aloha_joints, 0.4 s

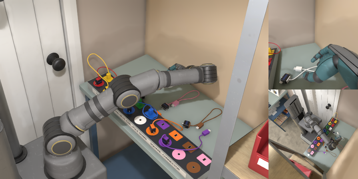R joints 22 52 8 48 48 97 -49, 543 13 952, -50 50 -71, 68 73 4, 20, tips 12 16 104, 13 62 105, 6 36 62. Torso joints 432. Base. Camera -251 -778 1838, 48 59 -65, 78 -62 1
[0.379, 0.900, 0.148, 0.841, 0.846, 1.689, -0.851, 0.25, 0.012, 0.016, 0.104, 0.013, 0.062, 0.105, 0.006, 0.036, 0.062, 0.432, 0.000, 0.000, 0.000]

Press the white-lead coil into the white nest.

[0.394, 1.024, 0.170, 0.899, 0.858, 1.756, -0.847, 0.25, 0.013, 0.016, 0.104, 0.012, 0.063, 0.105, 0.006, 0.036, 0.062, 0.432, 0.000, 0.000, 0.000]
